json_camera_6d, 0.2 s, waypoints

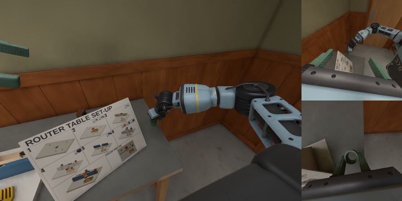R 22 114 687, -23 55 81, 85 -30 44, 35. L -262 -71 216, 74 2 67, 49 65 -57, 110. Base. Camera 592, 0 -82 -57
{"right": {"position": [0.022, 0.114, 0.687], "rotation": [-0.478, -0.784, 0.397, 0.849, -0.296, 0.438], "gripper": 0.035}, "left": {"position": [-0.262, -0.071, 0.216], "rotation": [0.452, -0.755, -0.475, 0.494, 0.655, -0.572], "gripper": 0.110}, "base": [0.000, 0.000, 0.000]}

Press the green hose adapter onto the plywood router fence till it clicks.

{"right": {"position": [0.022, 0.070, 0.655], "rotation": [-0.481, -0.781, 0.399, 0.848, -0.301, 0.435], "gripper": 0.026}, "left": {"position": [-0.262, -0.072, 0.217], "rotation": [0.452, -0.756, -0.474, 0.495, 0.655, -0.572], "gripper": 0.110}, "base": [0.000, 0.000, 0.000]}
